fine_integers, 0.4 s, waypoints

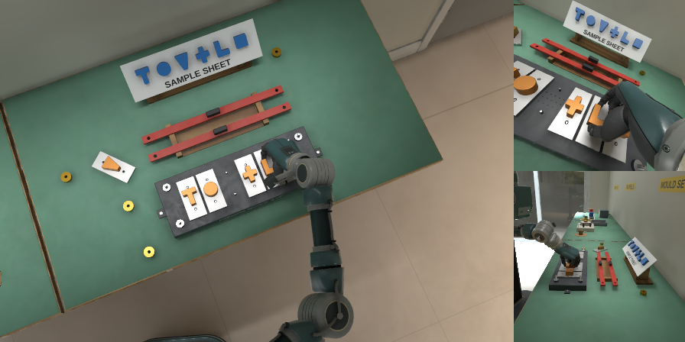R 626 -348 61, -8 29 -95, 95 30 1, 26, tips 16 18 124, 15 71 125, 6 45 63, -10 43 56, -22 42 50. Base. Camera 213 -291 1485, 27 -2 -96, -7 -100 0
62647,-34756,6128,-17039,-23337,-2709,2559,1611,1760,12429,1493,7115,12513,617,4522,6261,-1041,4263,5574,-2214,4194,5046,0,0,0

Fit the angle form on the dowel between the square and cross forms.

62665,-34714,5881,-17055,-23331,-2715,966,1767,3367,12129,1719,5597,12112,619,4447,6241,-1072,4243,5562,-2172,4194,5032,16,3,0
